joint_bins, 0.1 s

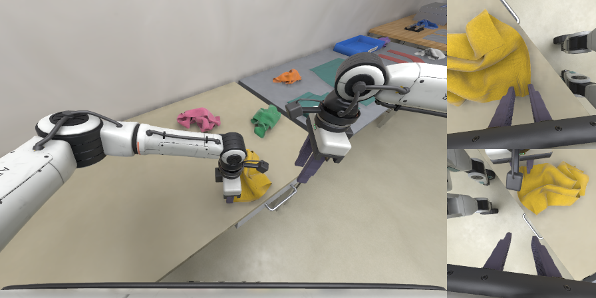R joints 99 53 -98 116 -83 87 -16, 394 -216 982, -5 1 -100, 98 -19 -5, 45. L joints 77 8 -103 89 77 -75 -3, 398 -21 814, 0 0 -100, -100 -4 0, 30. Torso joints 405. Base. Head 0 50. Camera 147 0 1369, 64 0 -77, 0 -100 0

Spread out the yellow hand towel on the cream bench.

128 128 128 128 128 128 128 89 128 128 128 127 128 128 127 47 128 128 128 128 128 128
